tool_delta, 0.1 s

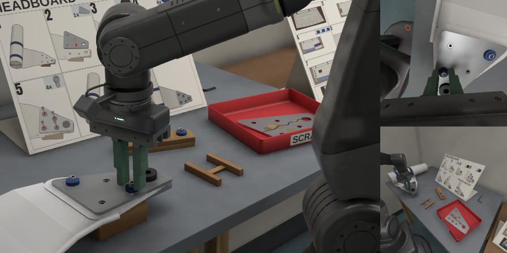R -85 455 840, 0 100 0, -87 0 49, 19. Base. Camera 530, 0 40 92, 100 -1 0

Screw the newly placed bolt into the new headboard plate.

R499500500500500441500
